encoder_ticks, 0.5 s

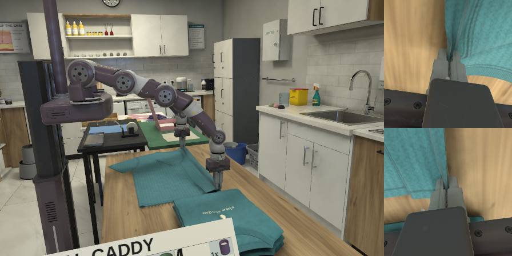R joints 12 104 -6 40 0 42 -103, 563 -298 836, 0 0 -100, 100 2 0, 6. L joints 15 105 -9 43 0 40 -104, 560 319 838, 1 0 -100, -100 -1 -1, 6. Torso joints 912. Base. Camera 169 -1315 1346, 26 94 -22, 96 -28 -4
2189,3233,1981,2500,2050,2528,871,6,2214,3239,1948,2539,2047,2508,862,6,912,0,0,2048

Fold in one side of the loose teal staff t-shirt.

2190,3082,2045,2625,2049,2490,871,7,2214,3132,1927,2706,2046,2467,863,6,868,0,0,2048
